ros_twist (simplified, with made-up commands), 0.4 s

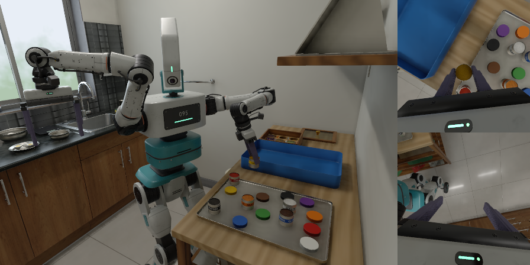R 139 -507 359, 0 0 -100, 0 -100 0, 128. L 386 232 130, 17 27 -95, 86 -51 1, 49. Base. Camera 1034 -586 614, -76 57 -32, 61 79 -3

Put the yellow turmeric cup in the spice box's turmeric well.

right_twist: {linear: {x: 0.000, y: 0.000, z: 0.000}, angular: {x: 0.00, y: 0.00, z: 0.00}}
right_gripper: {position: 0.128}
left_twist: {linear: {x: -0.061, y: 0.228, z: 0.002}, angular: {x: 0.01, y: -0.02, z: 0.11}}
left_gripper: {position: 0.043}
cmd_vel: {linear: {x: 0.000, y: 0.000}, angular: {z: 0.000}}
